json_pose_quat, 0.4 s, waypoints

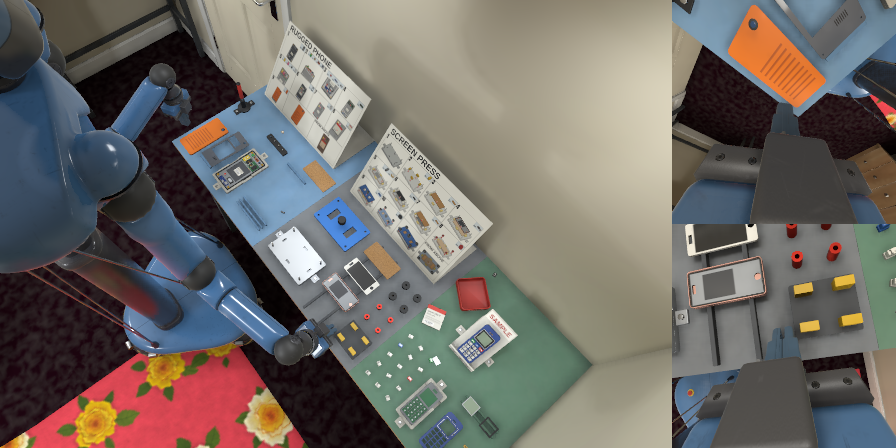R 332 -592 18, 60 0 -80, 1 -100 0, 4. L 366 274 93, 0 0 -100, -86 -51 0, 0. Base. Camera 185 -805 1407, 25 32 -92, 79 -61 0
{"right": {"position": [0.332, -0.592, 0.018], "rotation": [0.000, 0.949, 0.005, 0.317], "gripper": 0.004}, "left": {"position": [0.366, 0.274, 0.093], "rotation": [0.000, -0.870, 0.493, 0.000], "gripper": 0.000}, "base": [0.000, 0.000, 0.000]}

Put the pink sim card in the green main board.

{"right": {"position": [0.326, -0.592, 0.014], "rotation": [0.000, 0.951, 0.000, 0.310], "gripper": 0.007}, "left": {"position": [0.365, 0.274, 0.093]}, "base": [0.000, -0.001, 0.000]}
